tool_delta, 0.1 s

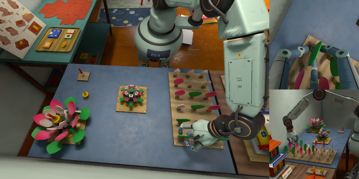R 220 598 106, -34 94 2, 7 1 100, 33, tips 0 -25 146, 21 12 146, -21 12 147. Base. Camera 652, -1 86 51, 100 1 0

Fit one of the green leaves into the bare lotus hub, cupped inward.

R500500499500500500494t500504500i496498500m504497500 B500500500
